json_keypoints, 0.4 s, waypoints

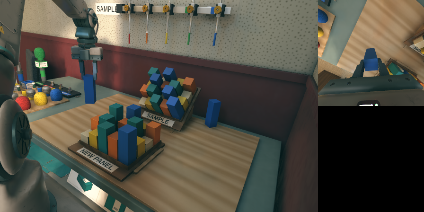R 521 352 193, 1 0 -100, 60 -80 0, 37. Base. Camera 10 -317 408, 79 49 -38, 55 -83 7
{"arm": {"points": [519.3, 351.8, 313.1, 503.5, 375.1, 193.0, 537.5, 329.2, 193.2]}, "base": [0.0, 0.0, 0.000]}

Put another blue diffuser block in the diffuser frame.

{"arm": {"points": [484.3, 223.7, 373.5, 478.8, 244.3, 253.6, 490.0, 203.7, 253.5]}, "base": [0.1, 0.0, 0.000]}
